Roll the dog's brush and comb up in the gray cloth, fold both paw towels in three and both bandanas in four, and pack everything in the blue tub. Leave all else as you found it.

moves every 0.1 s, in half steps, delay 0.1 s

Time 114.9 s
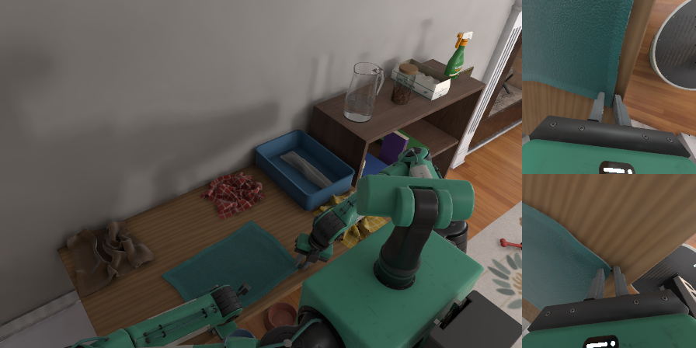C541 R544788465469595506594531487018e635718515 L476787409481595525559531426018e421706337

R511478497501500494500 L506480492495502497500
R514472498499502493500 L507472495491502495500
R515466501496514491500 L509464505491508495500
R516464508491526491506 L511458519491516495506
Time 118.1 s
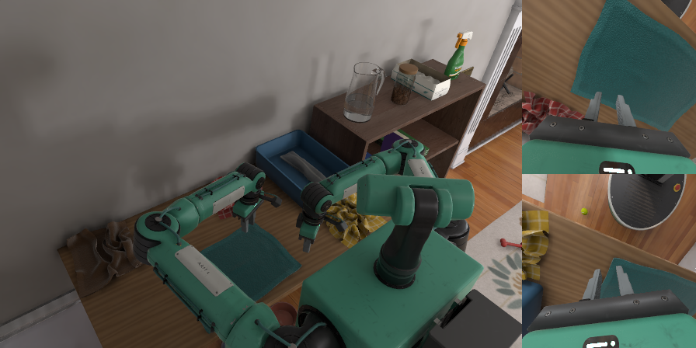C541 R549767468500600500460500408028e627711517 L500764486500600499445499416028e450692411

R493500492500536500500 L522506554503524499500
R491502491500536500500 L523508552502524501500
R490502493500536500500 L524510553502524501500
R492502494500536500500 L523510552502524501500
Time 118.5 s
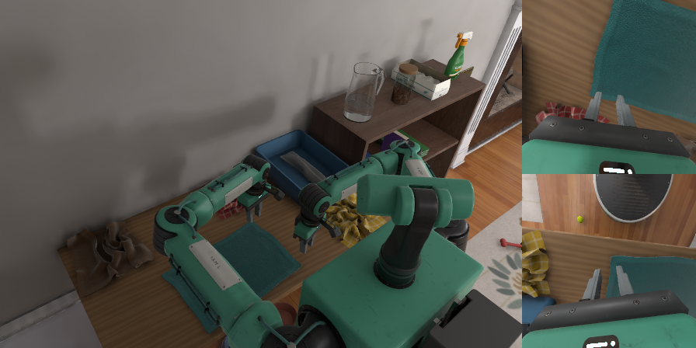C541 R547768467500600500437500422028e624713517 L505766499500600500431500428028e459695419

R493500492500528500500 L517508538502518501500e544508529
R495500493500516500500 L511504522502512501500
R498498495500508500500 L503498508
hold
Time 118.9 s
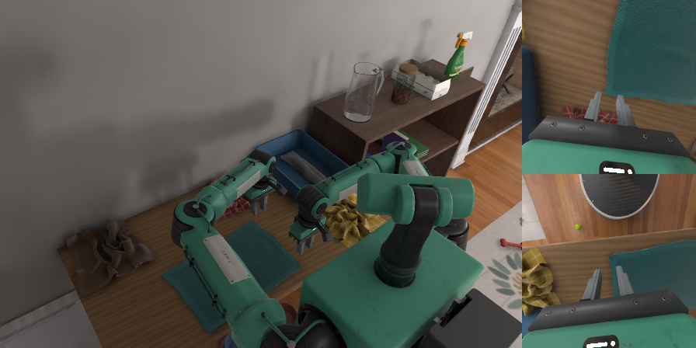C541 R546768466501600500423500436028e622714517 L508768507499600500422499437028e468697425

R499498497 L499498497
hold
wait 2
R500500496
R498500495 L497498496
